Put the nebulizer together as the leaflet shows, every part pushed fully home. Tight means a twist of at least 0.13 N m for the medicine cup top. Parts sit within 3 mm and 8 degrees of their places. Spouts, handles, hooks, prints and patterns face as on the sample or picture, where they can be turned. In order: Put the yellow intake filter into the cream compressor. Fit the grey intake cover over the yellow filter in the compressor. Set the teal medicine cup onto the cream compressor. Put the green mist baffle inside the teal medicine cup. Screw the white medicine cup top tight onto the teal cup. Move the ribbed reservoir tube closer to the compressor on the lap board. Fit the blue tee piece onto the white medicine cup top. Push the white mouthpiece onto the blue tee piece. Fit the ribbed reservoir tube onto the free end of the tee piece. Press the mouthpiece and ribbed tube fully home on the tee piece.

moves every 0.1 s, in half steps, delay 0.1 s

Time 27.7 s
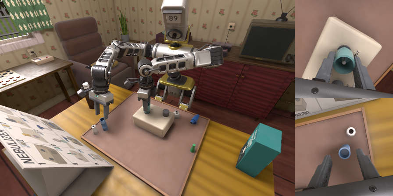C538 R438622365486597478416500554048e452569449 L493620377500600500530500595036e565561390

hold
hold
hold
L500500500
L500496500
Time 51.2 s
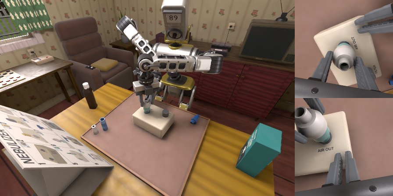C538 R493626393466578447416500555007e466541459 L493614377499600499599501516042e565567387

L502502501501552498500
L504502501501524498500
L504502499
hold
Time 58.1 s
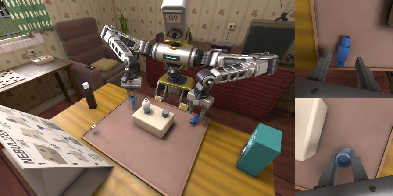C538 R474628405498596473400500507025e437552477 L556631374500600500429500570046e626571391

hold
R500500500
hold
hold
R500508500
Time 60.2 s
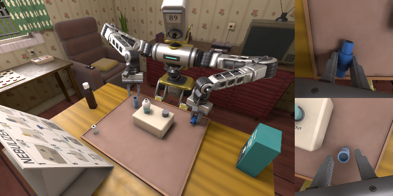C538 R473619403497596473400499509042e438550478 L557640374500600500429500570023e626575390

R426516427489522503500
R424518426488524505500 L498496499e497490501
R424516426488524505500 L494476500500506500500
R424516426488524505500 L483458501500512500500
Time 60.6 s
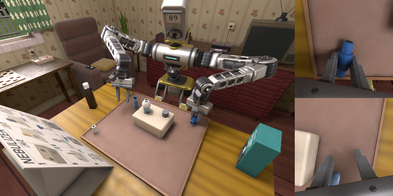C538 R457622388490594467403498526042e438555471 L556639374500600500429500570023e626573390

R422516428488524505500e512524460 L466452502500522500500
R424516426486524504500e517524457 L451452504500532500500
R424516426486522504500 L444454504500536500500
R426516429488522505500 L443456503500538500500
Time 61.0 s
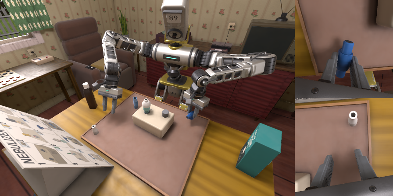C538 R440625372481590461410499543042e441562462 L548629374500600500444500583023e617567388

R437512439490520505500 L443456503500538500500
R453510454491516503500 L444454504500536500500
R476506476 L444454504500536500500
R492502491 L444454504500538500500
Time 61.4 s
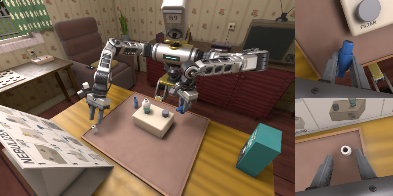C538 R428627361474587459416500554042e445568455 L537620375500600500466500594023e608564386

L444456504500538500500e447476502
L444456504499536502500
L444454504500536500500
L444454504500536500500
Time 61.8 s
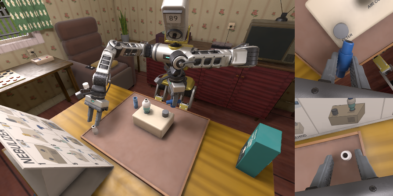C538 R427628360473587458416500554042e445569454 L523609376500600500498500600023e592558386

L444458504500536500500
L444460504500536500500
L443468503499538502500
L440478505499538502500e439492515
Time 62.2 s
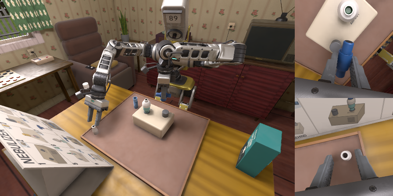C538 R427627360473587458416500554042e445569454 L510599377500600501526499597023e579557388

L438492504498536499500
L438500504498534499500
L447508502499530502500
L460510502499524502500
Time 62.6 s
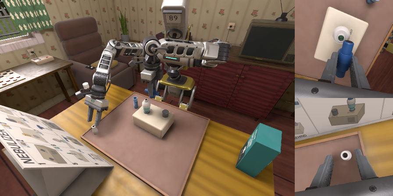C538 R427628360473587458416500554042e445569454 L497598378501600500551500586023e565558391

L477508501500514500500
hold
hold
L502500501
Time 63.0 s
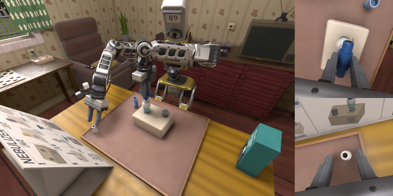C538 R427628360473587458416500554042e445569454 L493599378500600500558500581023e562559392

L500502500
L500510500
L500520500
L501522498
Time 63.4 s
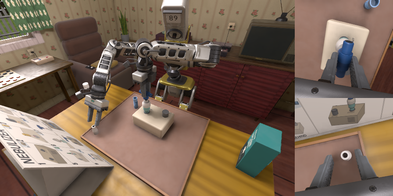C538 R427628360473587458416500554042e445569454 L493601378500600500558500581023e562560391

L501522498
L500524500
L501524503
L499528502e506504495
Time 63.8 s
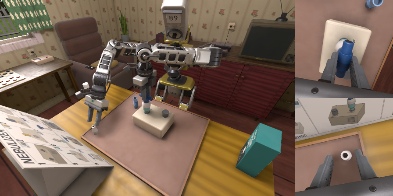C538 R427627360473587458416500554042e445569454 L493605378500600500558500581023e563561390

L499536502
L499538502
hold
hold
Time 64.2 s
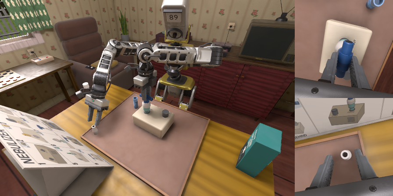C538 R428627360473587458416500554042e445569454 L493605378499600499558502581023e564560390

hold
L500518500
L502500501
L502496501
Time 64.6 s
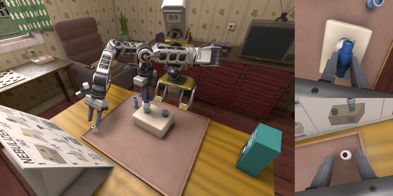C538 R427628360473587458416500554042e445569454 L493605377500600500558500581023e563561390

hold
hold
hold
R500516500 L502498501
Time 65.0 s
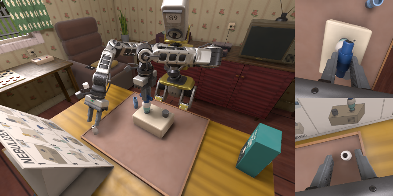C538 R427627360473587458416500554042e445569454 L493605378500600500558500581023e564561390

R500532500 L502502501
R497538497
R495534494
R497520495
